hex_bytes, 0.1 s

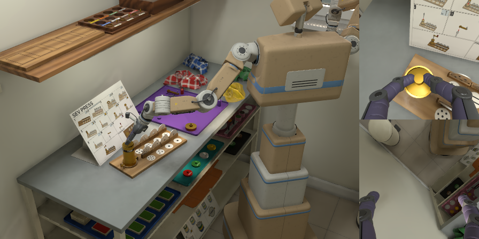R 872 957 2260, 0 100 0, -98 0 -19, 126, tips 0 -74 146, 0 74 147. L -255 1131 1615, -55 83 11, 19 0 98, 11, tips 0 14 146, 0 -14 146. Base. Camera 1285, 0 53 85, 100 0 0

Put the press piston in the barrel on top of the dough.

80080080080080080000080080080080080080080180080C800800800FFF800800800800800800800800800
